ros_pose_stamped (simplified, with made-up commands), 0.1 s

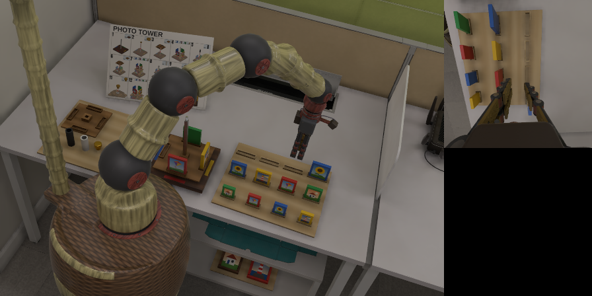R 680 -223 160, -2 2 -100, 96 27 -2, 30. Base. Camera -556 -586 1454, 60 33 -73, 56 -82 9
pose: {position: {x: 0.6797, y: -0.2232, z: 0.1603}, orientation: {x: -0.605, y: -0.796, z: -0.001, w: 0.015}}
gripper: {position: 0.0301}
base: {forward: 0.0000, left: 0.0000, turn_left: 0.000}

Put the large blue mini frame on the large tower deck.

pose: {position: {x: 0.7190, y: -0.2733, z: 0.1543}, orientation: {x: -0.605, y: -0.796, z: -0.001, w: 0.008}}
